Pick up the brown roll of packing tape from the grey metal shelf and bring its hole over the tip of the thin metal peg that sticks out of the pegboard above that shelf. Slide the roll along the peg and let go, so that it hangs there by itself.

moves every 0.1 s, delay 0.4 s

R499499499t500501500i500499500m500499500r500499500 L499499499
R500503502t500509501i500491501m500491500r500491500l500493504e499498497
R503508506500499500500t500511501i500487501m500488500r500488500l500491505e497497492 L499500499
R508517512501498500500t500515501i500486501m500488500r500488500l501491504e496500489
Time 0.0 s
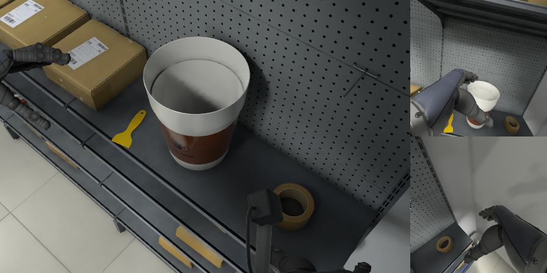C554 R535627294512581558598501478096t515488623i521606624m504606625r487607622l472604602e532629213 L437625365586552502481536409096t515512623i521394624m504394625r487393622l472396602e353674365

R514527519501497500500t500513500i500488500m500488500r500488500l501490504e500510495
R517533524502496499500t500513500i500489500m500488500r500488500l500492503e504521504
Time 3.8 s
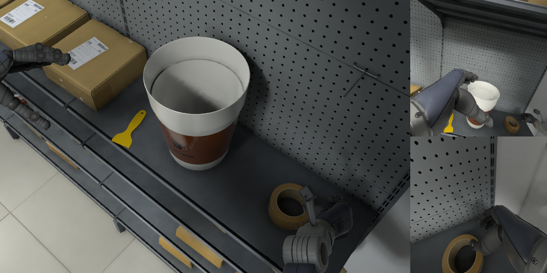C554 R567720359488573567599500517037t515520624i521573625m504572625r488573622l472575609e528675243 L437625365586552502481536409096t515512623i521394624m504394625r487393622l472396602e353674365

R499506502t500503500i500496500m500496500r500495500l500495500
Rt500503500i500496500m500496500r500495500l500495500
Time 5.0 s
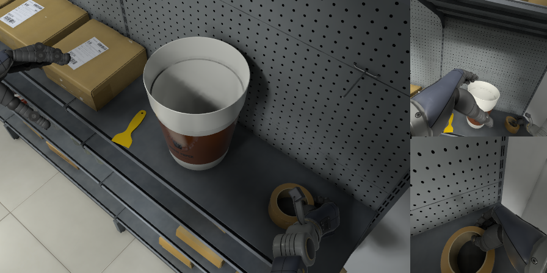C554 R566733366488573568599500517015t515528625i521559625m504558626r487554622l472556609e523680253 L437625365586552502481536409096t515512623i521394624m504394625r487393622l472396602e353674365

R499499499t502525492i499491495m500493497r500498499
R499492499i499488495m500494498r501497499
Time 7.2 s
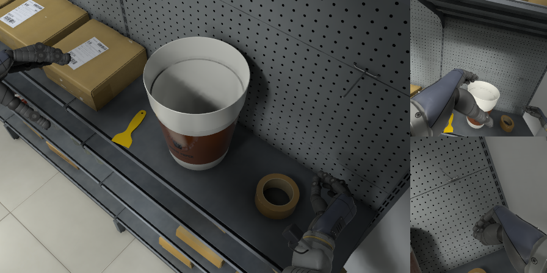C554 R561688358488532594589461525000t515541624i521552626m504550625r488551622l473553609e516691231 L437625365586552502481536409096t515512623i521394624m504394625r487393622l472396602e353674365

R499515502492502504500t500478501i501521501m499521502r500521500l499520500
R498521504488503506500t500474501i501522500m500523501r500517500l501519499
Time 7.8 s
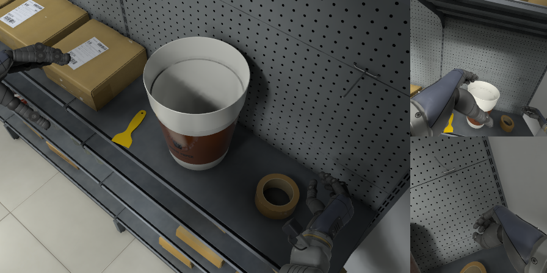C554 R561694359488540591591468526017t515532624i522565627m504563626r488566622l471567610e517690232 L437625365586552502481536409096t515512623i521394624m504394625r487393622l472396602e353674365

R498523508484503508500
R498521508486503507500
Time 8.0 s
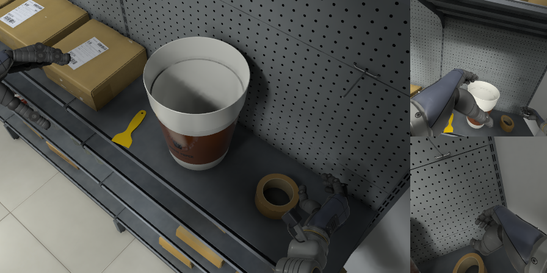C554 R560700360488550586593476527039t515519624i522574626m504573626r488571622l472575609e520687233 L437625365586552502481536409096t515512623i521394624m504394625r487393622l472396602e353674365

R498516507490502504500
R498512505495501502500
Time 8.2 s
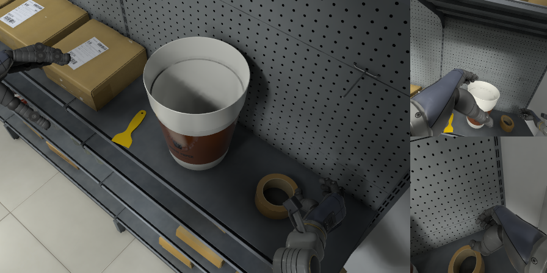C554 R560706362487560579595486527042t515518624i521575626m504575625r488575622l472577609e523682236 L437625365586552502481536409096t515512623i521394624m504394625r487393622l472396602e353674365

R499507502
hold
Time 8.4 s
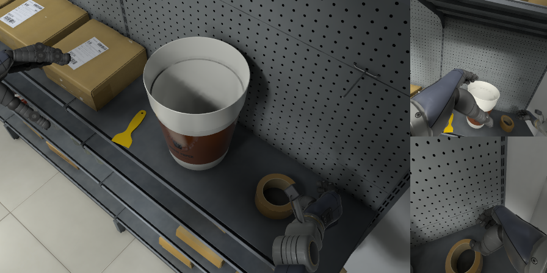C554 R560712363484568572597495526042t515519624i521575626m504575625r488576622l472578609e527677241 L437625365586552502481536409096t515512623i521394624m504394625r487393622l472396602e353674365

R499499499
hold
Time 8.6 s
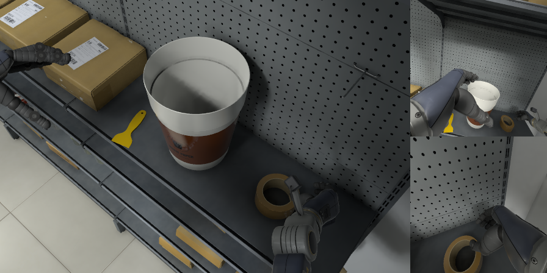C554 R559715365484572567597499524042t515519624i521575626m504575625r488576622l472578609e528674246 L437626365586552502481536409096t515512623i521394624m504394625r487393622l472396602e353674365

Rt500501501i500497500m500498500r500497500l500497500
R498506503t500505501i500494500m500495500r500494500l500494500
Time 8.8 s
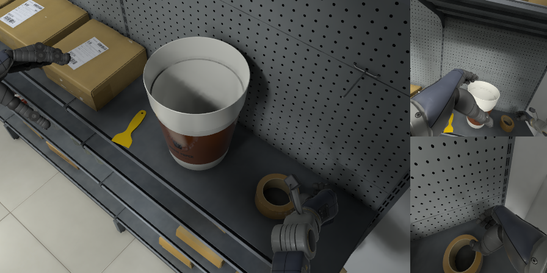C554 R559717365483572567597500524042t515519624i521575626m504575625r488576622l472578609e527674247 L437625365586552502481536409096t515512623i521394624m504394625r487393622l472396602e353674365

R496516507t500505500i500494500m500495500l500494500
R495526512t500506500i500494500m500495500r500494500l500494500
R495533516t500506500i500494500m500495500r500494500l500495500e490508525
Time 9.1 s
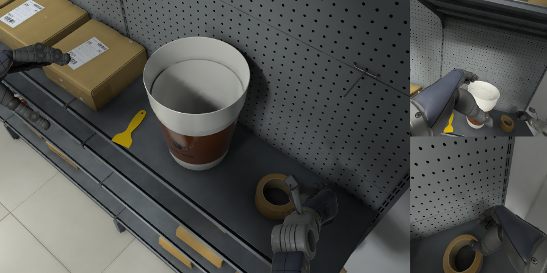C554 R559717365483572567597500524042t515519624i521575626m504575625r488576622l472578609e527674247 L437625365586552502481536409096t515512623i521394624m504394625r487393622l472396602e353674365

R496529514i500494500m500495500r500494500l500495500
R497518509t500505500i500494500m500495500r500494500l500495500
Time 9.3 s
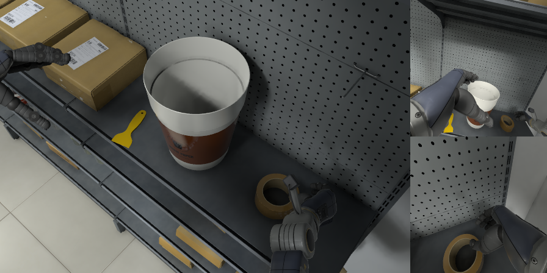C554 R559719367483572567597500524036t515521625i521571626m504572625r488572622l472574609e527675248 L437625365586552502481536409096t515512623i521394624m504394625r487393622l472396602e353674365

R498509503t500505500i500494500m500495500r500494500l500495500
Rt500505500i500494500m500495500r500494500l500495500
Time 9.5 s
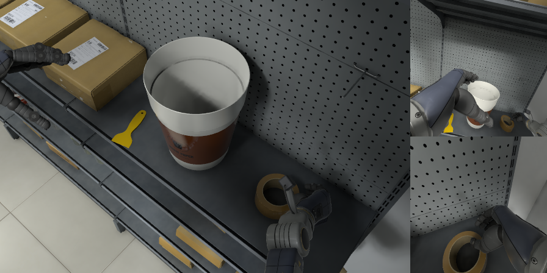C554 R558726370483572567597500524029t515524625i521568626m504569625r488568622l472570609e525678251 L437625365586552502481536409096t515512623i521394624m504394625r487393622l472396602e353674365

Rt500506500i500493500m500495500r500494499l500495500
Rt500501500i500498500m500494500r500494499l501496500
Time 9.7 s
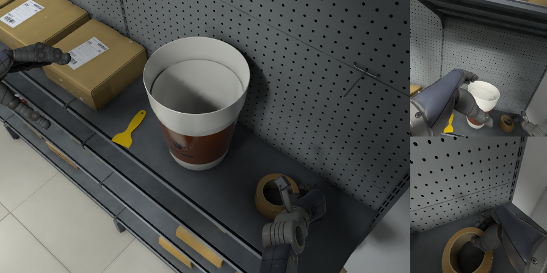C554 R557732373483572567597500524023t515527625i521564626m504566625r488565622l472567609e523679256 L437626365586552502481536409096t515512623i521394624m504394625r487393622l472396602e353674365

Ri500499499m500494500r500494500l501496500
Rt501510498i499493498m500498499l500493500
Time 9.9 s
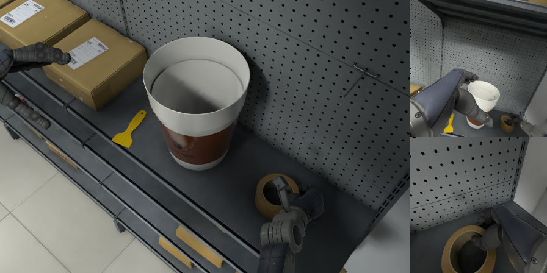C554 R557733374483572567597500524017t515530625i521561626m504563626r488561622l472564609e521680258 L437626365586552502481536409096t515512623i521394624m504394625r487393622l472396602e353674365

Rt502520494i499489497m500498498r500499500
Rt503528490i499486495m500497497r500497499
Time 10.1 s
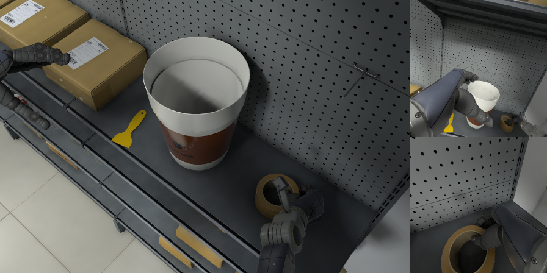C554 R557733374483572567597500524014t515531625i521560627m504560626r488557622l472561609e521680258 L437625365586552502481536409096t515512623i521394624m504394625r487393622l472396602e353674365

Rt502528489i499485494m500495497r501496498
Rt502526490
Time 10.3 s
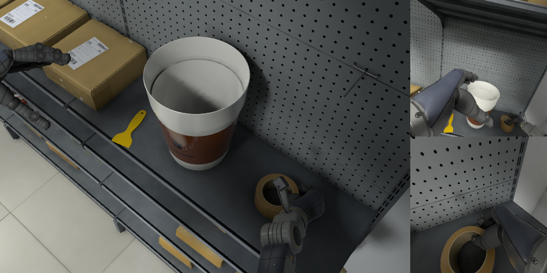C554 R557733374484572567597500524014t515529625i521559626m504558626r487554622l473559609e521680258 L437625365586552502481536409096t515512623i521394624m504394625r487393622l472396602e353674365

Ri499484494r501495498
R499499499t502525491
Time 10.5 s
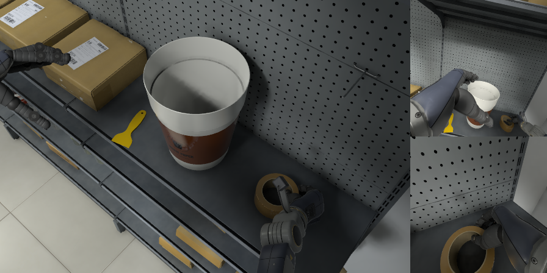C554 R557733374484572567597500524012t515531625i521558626m504559626r487555622l472554609e521680258 L437625365586552502481536409096t515512623i521394624m504394625r487393622l472396602e353674365

hold
R499494499
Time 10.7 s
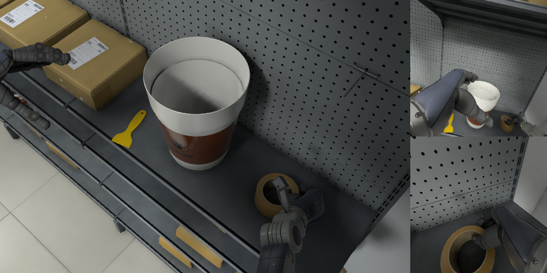C554 R557733374484572567597500524011t515533625i521559626m504559625r487555622l472553609e521680258 L437625365586552502481536409096t515512623i521394624m504394625r487393622l472396602e353674365

R499486498
R499473496502499499500
R498461493505497497500e510492482
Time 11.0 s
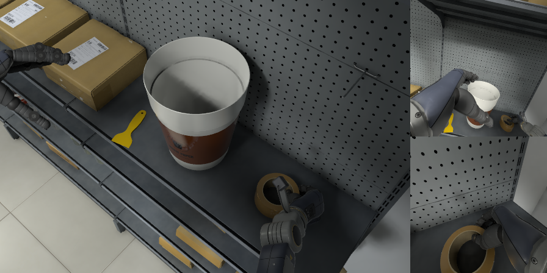C554 R557733374484572567597500524011t515533625i521559626m504559625r487555622l472553609e521680258 L437625365586552502481536409096t515512623i521394624m504394625r487393622l472396602e353674365

R498458489509494495500e509496476
R498463488512493493500e503503474
